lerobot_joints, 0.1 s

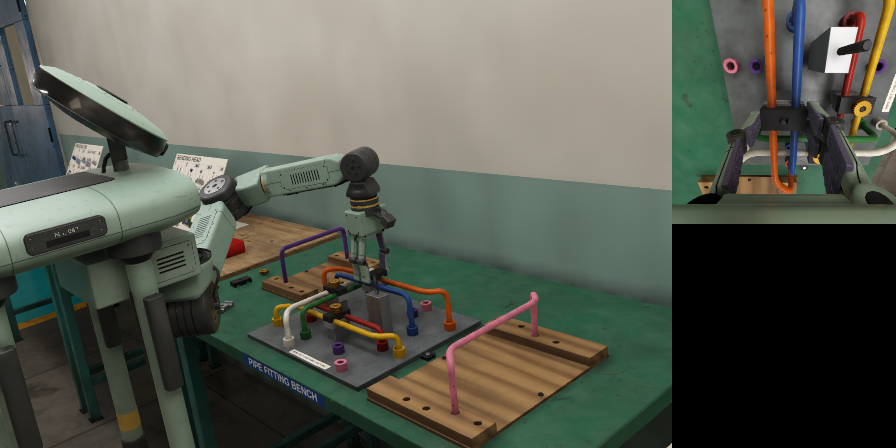R joints -49 111 73 109 64 98 25, 647 -81 124, 0 0 -100, -100 0 0, 55. Torso joints 603. Base. Camera -290 -1213 652, 58 77 -27, 77 -62 -13
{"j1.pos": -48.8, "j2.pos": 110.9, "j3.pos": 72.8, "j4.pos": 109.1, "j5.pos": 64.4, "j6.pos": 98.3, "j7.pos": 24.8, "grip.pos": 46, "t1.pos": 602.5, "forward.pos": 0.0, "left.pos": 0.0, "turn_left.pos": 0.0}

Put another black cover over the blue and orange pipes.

{"j1.pos": -48.9, "j2.pos": 110.5, "j3.pos": 73.2, "j4.pos": 109.7, "j5.pos": 64.9, "j6.pos": 97.8, "j7.pos": 24.6, "grip.pos": 38, "t1.pos": 602.5, "forward.pos": 0.0, "left.pos": 0.0, "turn_left.pos": 0.0}
